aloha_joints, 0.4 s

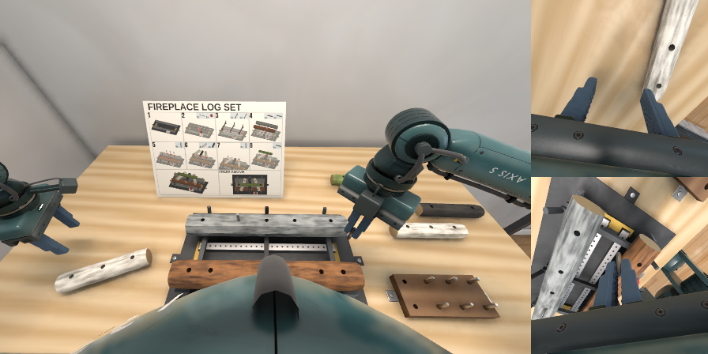R joints 70 54 -68 129 -86 97 -62, 318 -169 167, -13 11 -99, -69 -72 1, 6. L joints 77 98 -90 114 -94 76 -56, 316 474 101, 1 0 -100, -95 -30 -1, 58. Torso joints 398. Base. Head 2 46. Camera 110 3 527, 69 2 -72, 3 -100 0
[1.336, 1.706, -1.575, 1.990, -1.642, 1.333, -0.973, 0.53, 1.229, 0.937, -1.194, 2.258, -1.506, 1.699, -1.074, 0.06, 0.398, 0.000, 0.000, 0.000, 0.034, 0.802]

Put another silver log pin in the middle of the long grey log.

[1.336, 1.706, -1.575, 1.990, -1.641, 1.332, -0.974, 0.53, 1.282, 0.520, -1.264, 2.007, -1.596, 1.711, -0.921, 0.00, 0.398, 0.000, 0.000, 0.000, 0.035, 0.802]
